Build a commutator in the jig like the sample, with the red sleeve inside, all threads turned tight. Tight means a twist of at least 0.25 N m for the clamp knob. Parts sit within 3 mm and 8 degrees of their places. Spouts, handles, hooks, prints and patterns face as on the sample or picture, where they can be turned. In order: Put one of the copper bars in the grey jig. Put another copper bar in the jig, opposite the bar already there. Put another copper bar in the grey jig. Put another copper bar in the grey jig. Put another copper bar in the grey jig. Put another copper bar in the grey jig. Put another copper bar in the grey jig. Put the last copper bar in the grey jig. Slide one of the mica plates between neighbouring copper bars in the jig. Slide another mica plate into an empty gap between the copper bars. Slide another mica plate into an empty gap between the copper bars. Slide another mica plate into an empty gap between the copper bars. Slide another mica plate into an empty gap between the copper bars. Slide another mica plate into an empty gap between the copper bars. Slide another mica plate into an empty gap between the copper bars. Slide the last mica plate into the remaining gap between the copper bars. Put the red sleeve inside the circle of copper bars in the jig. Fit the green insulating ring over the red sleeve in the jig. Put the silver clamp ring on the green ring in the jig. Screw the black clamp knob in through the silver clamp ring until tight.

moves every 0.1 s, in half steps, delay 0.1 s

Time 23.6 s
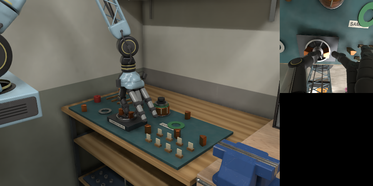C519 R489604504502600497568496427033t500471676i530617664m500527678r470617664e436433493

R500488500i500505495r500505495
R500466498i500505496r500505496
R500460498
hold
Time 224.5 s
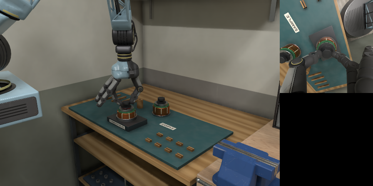C519 R484594509500600500404500472028t500474675i530618663m500526677r470619662e471434438

R500498500498556500500i500494504r500492506
R500500500500582500500i500498501r500492505
R500500500500598500500r500492505
R500500500500606500500i500503498r500492505
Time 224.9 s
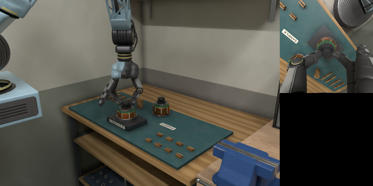C519 R484594509499600500403499524028t500475675i530604673m500526677r470607670e465431444

R500500502498610500500r500492505
R500500502500612500500r500492504
R500500502500612500500e468486539
R502500502500614500500
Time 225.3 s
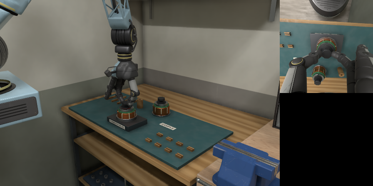C519 R484594508499600501448499586028t500475675i530604673m500526677r470598675e458427453

R502500502498616500500t500525489r500496501
R502500502498616500500
R504500503500616500500
R504500503500618498500
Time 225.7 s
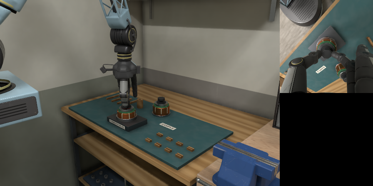C519 R484594508499600500517500598028t500474675i530605673m500525677r470594676e453425459

R504500503500618498500
R504500503498618500500
R504500501500618500500
R504500501500618500500
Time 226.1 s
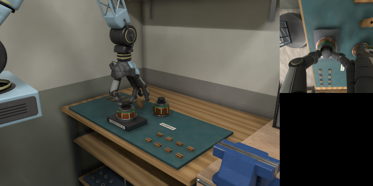C519 R484594509500600500590500544028t500473676i530605672m500524677r470594676e443424470

R504500501498616498500
R504500499498616500500
R504500499498618500500
R504500499500618498500
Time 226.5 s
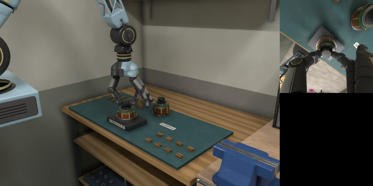C519 R484594509500600500593500463028t500473676i530605672m500524677r470594676e436424478

R504500499498618498500e466506538
R504500499498618498500
R504500499500618500500
R504500499500616500500
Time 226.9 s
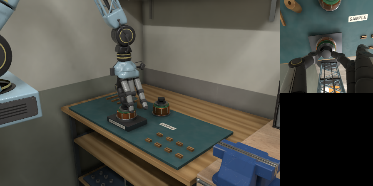C519 R484594509500600500535500406028t500473676i530605672m500524677r470594676e430426486

R504500499498614500500
R504500499498604500500
R504500499498588498500
R505500497498560498500
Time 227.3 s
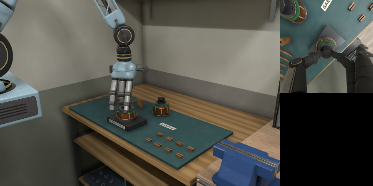C519 R484594509500600500464500407028t500474675i530605672m500524677r470594676e423428494

R504500499498528500500
hold
R505500497500500500500
hold
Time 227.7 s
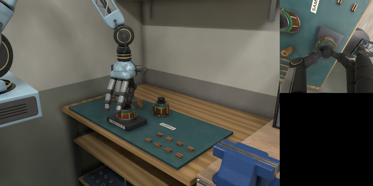C519 R484594509500600499452499412028t500474675i530605672m500525678r470594676e421429496

Rt500520493i500502498m500471488
Rt500507498i500501499m500490497
Rt500499500i500501500m500500501
Rm500501500
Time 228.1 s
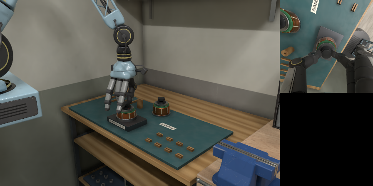C519 R484594509500600499452499412030t500473676i530602674m500526678r470594676e421429496

Rt500499500
Rt500499500m500500499
Rt500497500m500502500r500502499
Rt500494500i500508495m500504500r500511495
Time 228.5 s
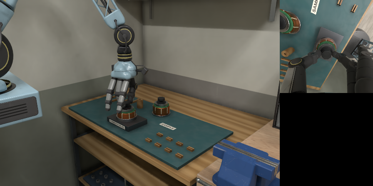C519 R484594509500600499452499412033t500472676i530605672m500528678r470594676e421429496

Rt500494500i500513491m500504500r500520489
Rt500497500
R498500500500494500500i500508494m500501500r500516490
R500500500500472500500i500506495r500512491
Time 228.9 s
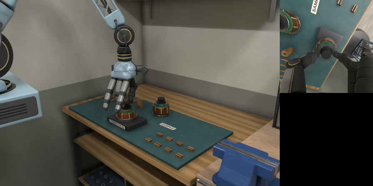C519 R484594509500600499453499412042t500466676i530617664m500531678r470614665e421429496

R500500500500444500500i500506495r500510492
R502500498500416500500
R500500498500398500500i500505496r500503497
R500500500502388500500i500504497r500503497
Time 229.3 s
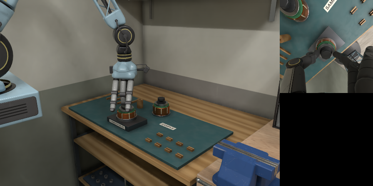C519 R484594508501600499505499400042t500466676i530622659m500531678r470620661e426427490

R500498500502384502500r500503497
R500498500500382502500r500503497
R500500500500382500500r500503497
R500500502502384500500r500506494
